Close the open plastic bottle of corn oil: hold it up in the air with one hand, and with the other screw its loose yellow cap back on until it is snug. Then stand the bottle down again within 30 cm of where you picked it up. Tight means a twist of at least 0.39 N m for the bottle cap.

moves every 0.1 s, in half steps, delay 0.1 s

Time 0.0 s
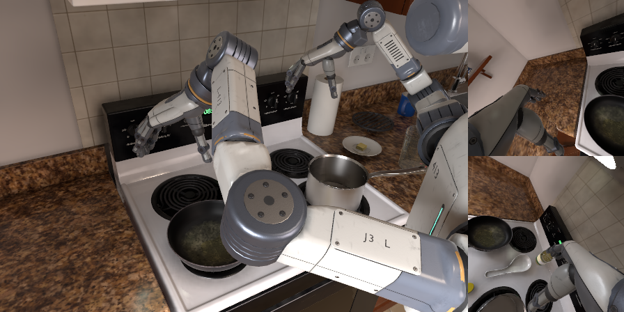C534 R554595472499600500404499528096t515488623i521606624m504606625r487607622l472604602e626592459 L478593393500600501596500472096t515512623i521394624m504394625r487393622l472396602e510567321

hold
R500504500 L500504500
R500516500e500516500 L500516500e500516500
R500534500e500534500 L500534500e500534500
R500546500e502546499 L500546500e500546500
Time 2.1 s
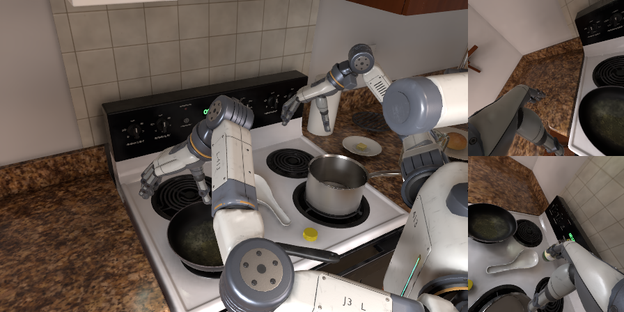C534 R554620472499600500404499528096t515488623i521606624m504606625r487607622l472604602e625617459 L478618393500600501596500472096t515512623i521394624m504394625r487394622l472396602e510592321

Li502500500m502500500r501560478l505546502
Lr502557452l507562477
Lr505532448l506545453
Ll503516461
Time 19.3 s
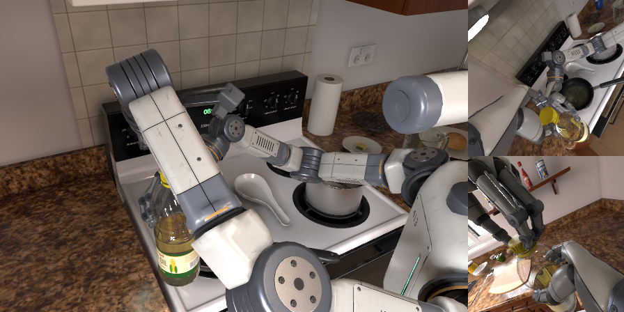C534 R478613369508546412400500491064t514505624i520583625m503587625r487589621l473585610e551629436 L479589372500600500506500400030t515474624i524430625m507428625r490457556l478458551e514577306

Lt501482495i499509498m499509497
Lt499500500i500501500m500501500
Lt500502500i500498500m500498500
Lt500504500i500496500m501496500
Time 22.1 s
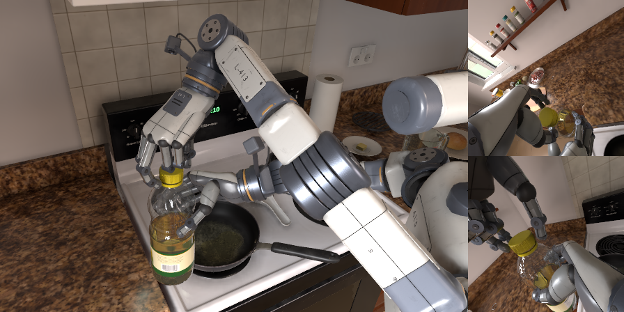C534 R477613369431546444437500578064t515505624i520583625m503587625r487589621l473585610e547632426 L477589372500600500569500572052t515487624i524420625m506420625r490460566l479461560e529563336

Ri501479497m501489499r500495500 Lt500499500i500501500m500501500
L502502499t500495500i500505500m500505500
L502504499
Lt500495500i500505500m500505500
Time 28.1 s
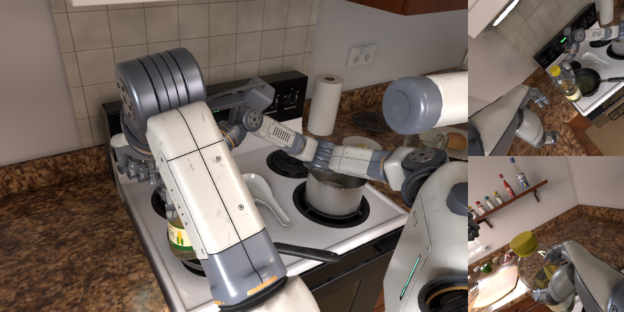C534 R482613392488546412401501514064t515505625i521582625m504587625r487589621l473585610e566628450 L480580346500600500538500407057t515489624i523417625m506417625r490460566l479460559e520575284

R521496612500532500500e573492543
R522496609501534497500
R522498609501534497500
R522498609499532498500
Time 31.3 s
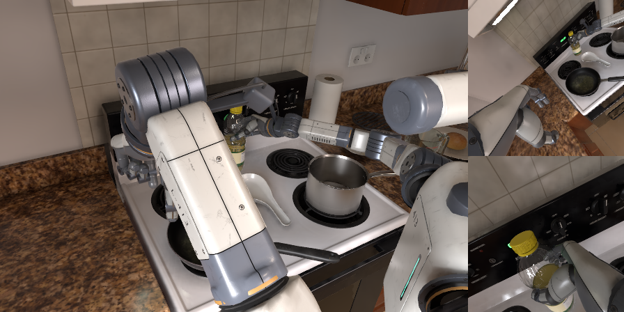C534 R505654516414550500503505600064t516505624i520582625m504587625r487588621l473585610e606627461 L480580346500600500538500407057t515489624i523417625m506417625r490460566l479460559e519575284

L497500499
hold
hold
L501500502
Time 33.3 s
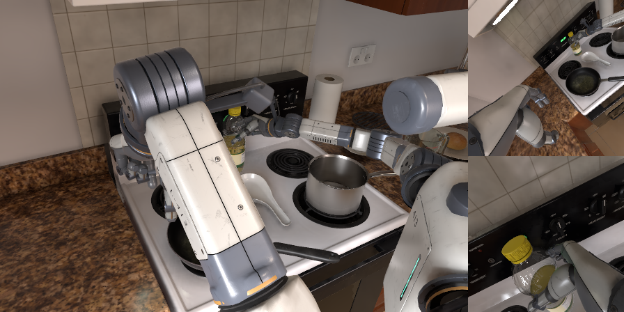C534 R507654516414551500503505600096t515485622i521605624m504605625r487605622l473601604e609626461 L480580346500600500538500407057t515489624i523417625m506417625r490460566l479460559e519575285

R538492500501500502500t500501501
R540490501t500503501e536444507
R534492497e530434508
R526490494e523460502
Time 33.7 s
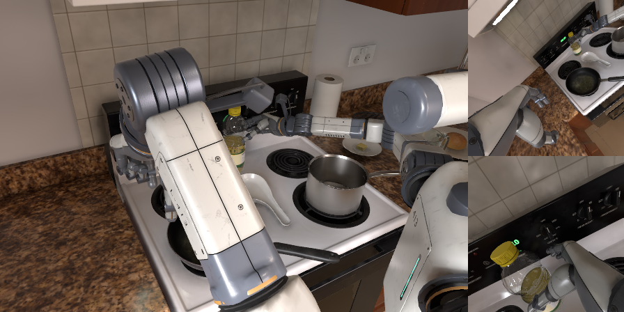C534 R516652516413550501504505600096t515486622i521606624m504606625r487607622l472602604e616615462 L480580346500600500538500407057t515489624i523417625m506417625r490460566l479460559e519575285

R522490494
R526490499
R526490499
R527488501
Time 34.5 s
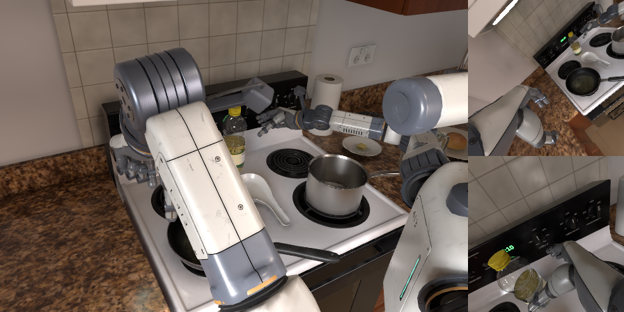C534 R529644516414551501504505600096t515487622i521606624m504606625r487607622l472602604e628621457 L480580346500600500538500407057t515489624i523417625m506417625r490460566l479460559e519575285

R530474499
R524480500
R515488500
hold
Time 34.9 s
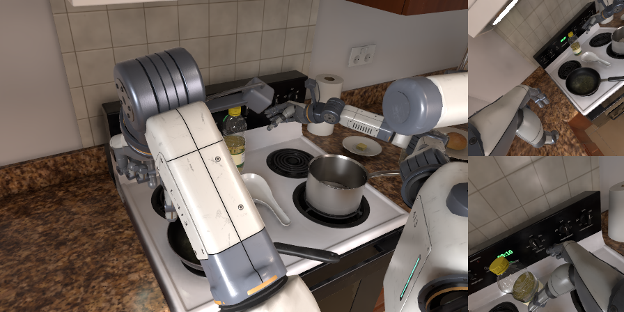C534 R535639516414551501504505600096t515487622i521606624m504606625r487607622l472602603e632623455 L480580346500600500538500407057t515489624i523417625m506417625r490460566l479460559e519575285

hold
hold
hold
hold
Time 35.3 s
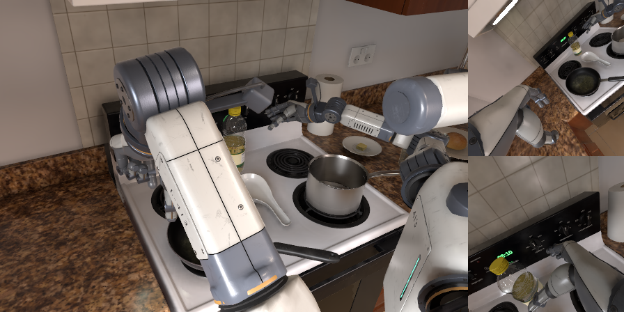C534 R535639516414551501504505600096t515487622i521606624m504606625r487607622l472602603e632623455 L480580346500600500538500407057t515489624i523417625m506417625r490460566l479460559e519575285

hold
hold
hold
hold
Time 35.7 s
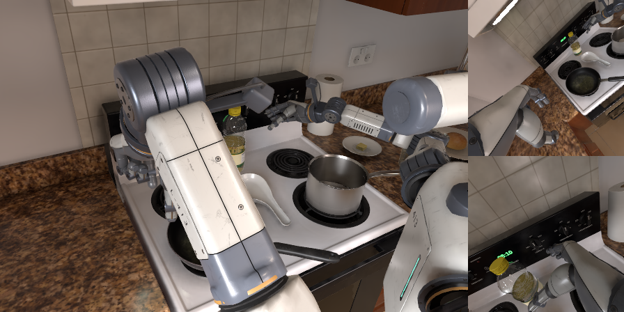C534 R535639516414551501504505600096t515487622i521606624m504606625r487607622l472602603e632623455 L480580346500600500538500407057t515489624i523417625m506417625r490460566l479460559e519575285

hold
hold
hold
hold
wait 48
done
